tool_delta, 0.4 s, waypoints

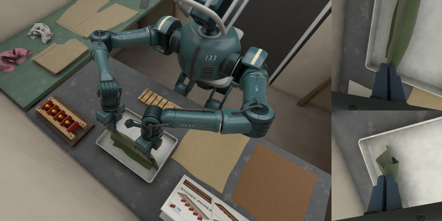R -259 649 288, -19 94 -28, 54 34 77, 3. L -100 646 174, -20 94 -27, 54 34 77, 2. Base. Camera 1576, -3 87 49, 100 4 0

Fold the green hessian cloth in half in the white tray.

R500524508502500500503 L500523508503500500498 B500500500
